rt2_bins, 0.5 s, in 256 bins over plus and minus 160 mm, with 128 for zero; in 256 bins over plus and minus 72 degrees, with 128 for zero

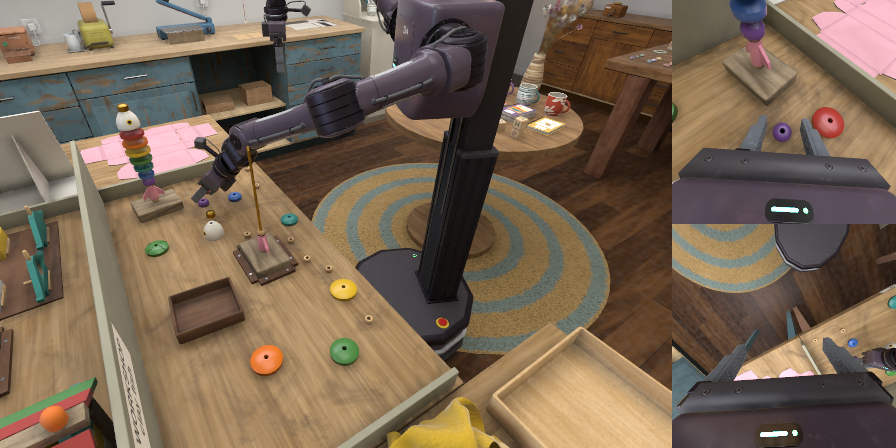R 460 -220 308, 1 -1 -100, -1 100 -1, 110. L 708 84 42, 66 -24 -71, -34 -94 0, 48. Camera 434 1018 626, -10 -78 -61, -99 12 0

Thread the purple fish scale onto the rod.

0 128 128 128 128 128 128 0 128 129 110 128 128 128 145
